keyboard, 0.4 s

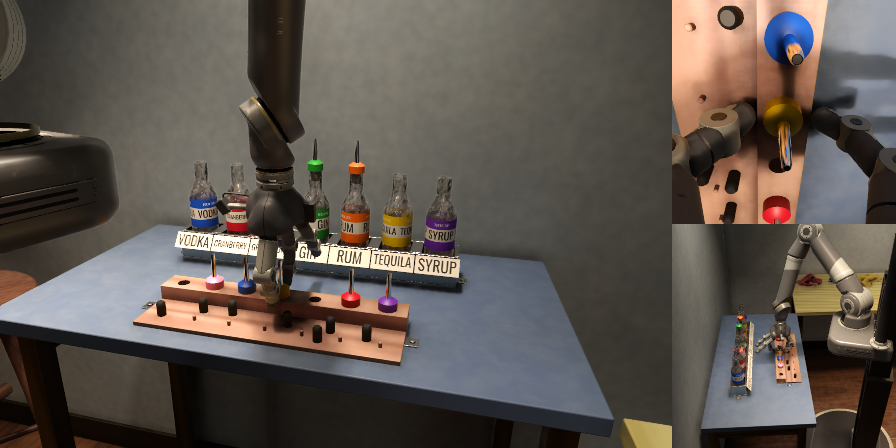R -92 351 732, 1 100 4, 23 -5 97, 45, tips 0 -36 176, 30 125 157, 0 33 178, -30 124 157. Camera 406, 0 31 95, 100 -1 0

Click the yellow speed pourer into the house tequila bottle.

> x20 thumb 0 13 0 middle 0 -11 0
